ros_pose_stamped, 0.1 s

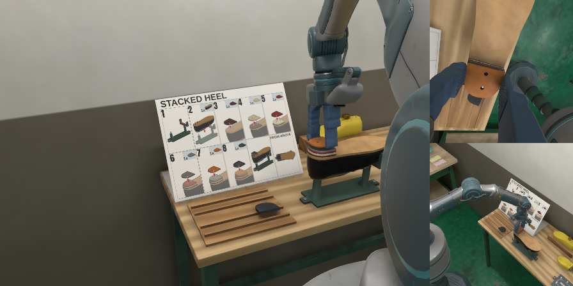R 451 -494 985, -20 7 -98, -93 30 22, 57. Camera 25 214 1345, 71 -57 -41, -63 -77 -4
pose: {position: {x: 0.4506, y: -0.4941, z: 0.9848}, orientation: {x: 0.584, y: -0.804, z: -0.089, w: 0.062}}
gripper: {position: 0.0566}

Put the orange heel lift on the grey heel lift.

pose: {position: {x: 0.4498, y: -0.4939, z: 0.9792}, orientation: {x: 0.584, y: -0.804, z: -0.089, w: 0.062}}
gripper: {position: 0.0507}
